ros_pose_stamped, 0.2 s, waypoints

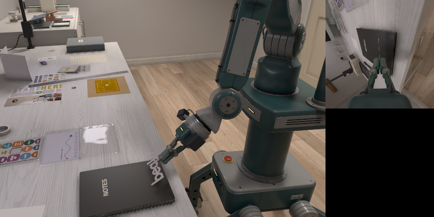R 471 330 57, 74 10 -67, -66 -10 -74, 0. Base. Camera 542 860 476, -11 -88 -46, -99 12 0
pose: {position: {x: 0.4709, y: 0.3296, z: 0.0573}, orientation: {x: -0.691, y: 0.598, z: -0.269, w: 0.304}}
gripper: {position: 0.0000}
base: {forward: 0.0000, left: 0.0000, turn_left: 0.000}

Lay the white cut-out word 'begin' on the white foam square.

pose: {position: {x: 0.4907, y: 0.2511, z: 0.0829}, orientation: {x: -0.690, y: 0.599, z: -0.269, w: 0.304}}
base: {forward: -0.0004, left: -0.0001, turn_left: 0.000}
